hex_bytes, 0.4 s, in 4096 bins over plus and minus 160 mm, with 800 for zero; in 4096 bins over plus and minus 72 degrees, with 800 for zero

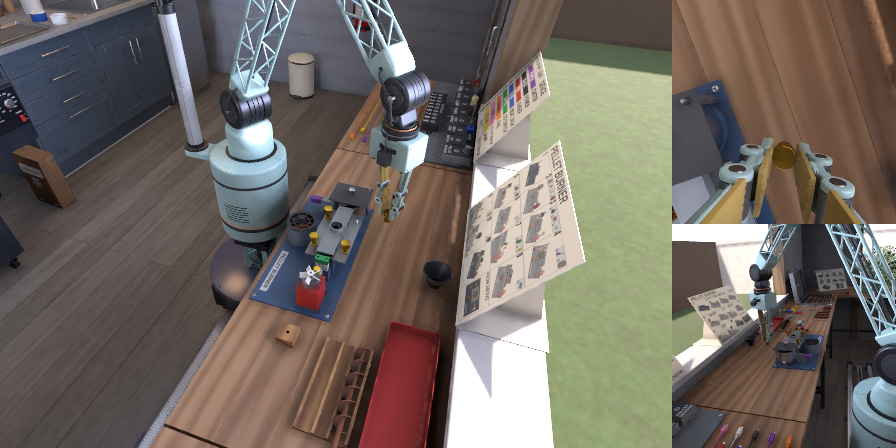R 174 704 863, 2 100 0, 70 -1 -71, 24. Base. Camera 823, 2 66 75, 100 -3 0

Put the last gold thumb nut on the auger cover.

64166073A8067FB47CFFF800800800
